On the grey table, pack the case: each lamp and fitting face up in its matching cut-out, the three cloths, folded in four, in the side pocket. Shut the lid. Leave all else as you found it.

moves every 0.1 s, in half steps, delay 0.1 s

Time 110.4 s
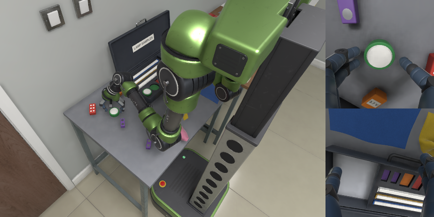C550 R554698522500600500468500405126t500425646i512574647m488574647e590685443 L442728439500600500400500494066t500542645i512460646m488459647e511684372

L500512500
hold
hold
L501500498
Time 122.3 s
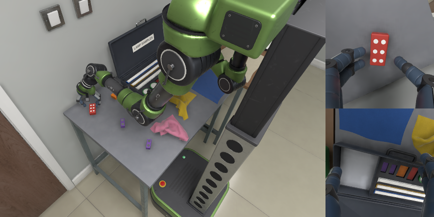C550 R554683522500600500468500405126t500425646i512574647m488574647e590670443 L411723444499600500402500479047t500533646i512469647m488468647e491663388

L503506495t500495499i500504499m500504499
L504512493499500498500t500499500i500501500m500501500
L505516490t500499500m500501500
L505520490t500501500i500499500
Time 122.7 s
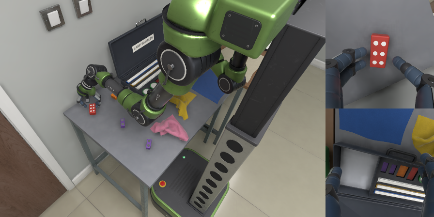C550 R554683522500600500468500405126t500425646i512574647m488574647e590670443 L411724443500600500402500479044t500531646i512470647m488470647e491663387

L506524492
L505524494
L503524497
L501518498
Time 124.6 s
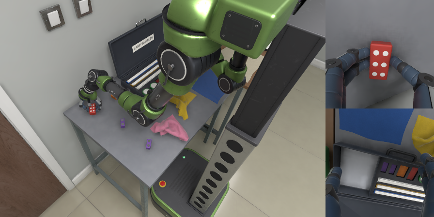C550 R554683522500600500468500405126t500425646i512574647m488574647e590670443 L412731442500600499402500479031t500525646i512477647m488477647e491663387

Lt500490497i500505498m500505498
Li500506498m500506498
Li500507498m500507498
hold
hold
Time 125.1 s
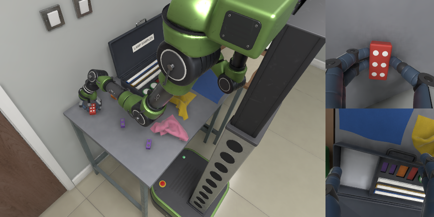C550 R554683522500600500468500405126t500425646i512574647m488574647e590670443 L412731442500600499402500479030t500524645i512477646m488477646e491663387

L502490499
L502480499
L502464499502500499500
L502452501
L514442504
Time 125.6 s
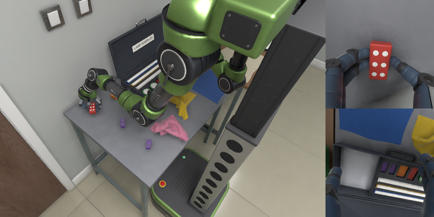C550 R554683522500600500468500405126t500425646i512574647m488574647e590670443 L412727442500600500402500479030t500524645i512477646m488477646e492663387

L529438514
L556442527500498500500
L577448542500496500500
L597462555500494500500
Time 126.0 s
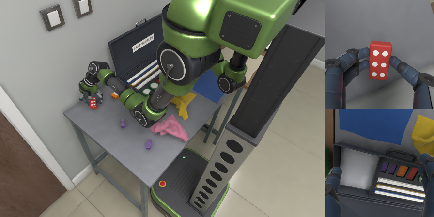C550 R554683522500600500468500405126t500425646i512574647m488574647e590670443 L418717445500600500402500478030t500524645i512477646m488477646e496664387

L607476560500490500500
L613490565500488500500
L615496566502484499500
L615500566501484498500
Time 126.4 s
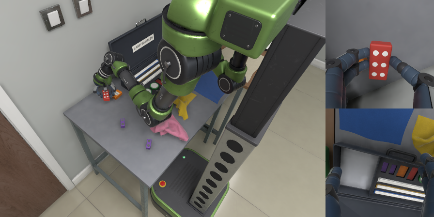C550 R554683522500600500468500405126t500425646i512574647m488574647e590670443 L436713456499600500404499472030t500524645i512477646m488477646e501665389

L615498566499484498500
L615498566499484498500
L615498566500484500500
L615500566500484500500
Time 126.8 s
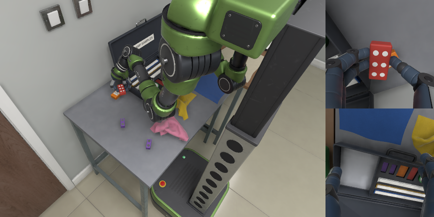C550 R554683522500600500468500405126t500425646i512574647m488574647e590670443 L456713468500600500407500463030t500524645i512477646m488477646e506663395

L615500566501484498500
L615500566501484498500
L615498566501484498500
L615498566500484500500
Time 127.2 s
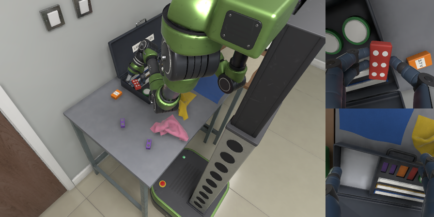C550 R554683522500600500468500405126t500425646i512574647m488574647e590670443 L476713480500600501411500454030t500524645i512477646m488477646e510660404

L613498565499484498500
L605502559499480498500
L595504554501476498500
L580510545502470499500
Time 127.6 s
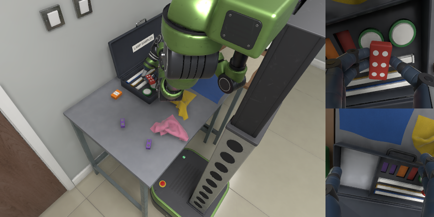C550 R554683522500600500468500405126t500425646i512574647m488574647e590670443 L495714491500600500417500445030t500524645i512477646m488477646e516653416

L566514539502466499500
L548518528500466500500
L533520520499468498500
L519520509499474498500
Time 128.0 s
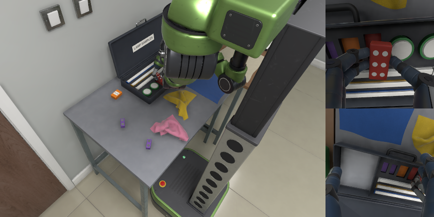C550 R554683522500600500468500405126t500425646i512574647m488574647e590670443 L506717498499600500429500430030t500524645i512477646m488477646e519646426

L509516502501480498500
hold
hold
hold
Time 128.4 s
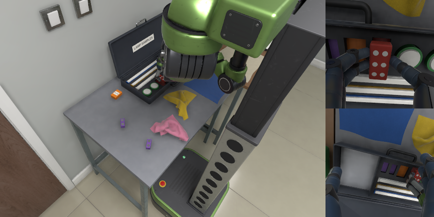C550 R554683522500600500468500405126t500425646i512574647m488574647e590670443 L508719499500600500437500422030t500524645i512477646m488477646e518643428

hold
L499502498
L499504498
L498506499
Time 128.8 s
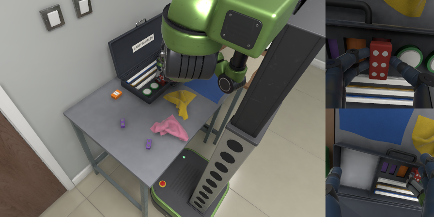C550 R554683522500600500468500405126t500425646i512574647m488574647e590670443 L508720499500600500437501422030t500524645i512477646m488477646e518643428

L497508497499500502500
L497512497
L499514496
L499516498
